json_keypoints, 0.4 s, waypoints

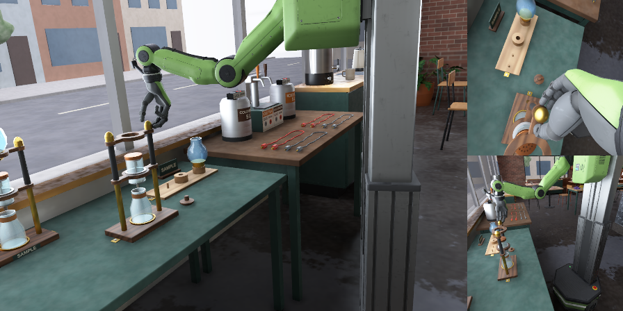R 634 -204 350, 35 44 -83, -47 -68 -56, 36, tips 15 22 124, 24 72 126, 6 73 126, -10 41 66. Base. Camera 3 1015 595, 26 -93 -28, -97 -25 -7
{"arm": {"points": [592.4, -257.4, 449.7, 647.1, -185.4, 366.0, 621.1, -223.5, 334.7], "thumb": [14.7, 21.8, 124.4], "index": [23.8, 72.2, 125.6], "middle": [6.5, 72.9, 125.6], "ring": [-9.8, 40.5, 65.6]}, "base": [0.0, 0.0, 0.000]}

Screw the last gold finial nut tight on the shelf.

{"arm": {"points": [626.4, -266.2, 451.6, 630.0, -180.6, 363.2, 642.4, -227.3, 335.9], "thumb": [14.6, 21.9, 124.4], "index": [23.8, 72.1, 125.6], "middle": [6.7, 72.4, 125.7], "ring": [-9.8, 40.5, 65.7]}}
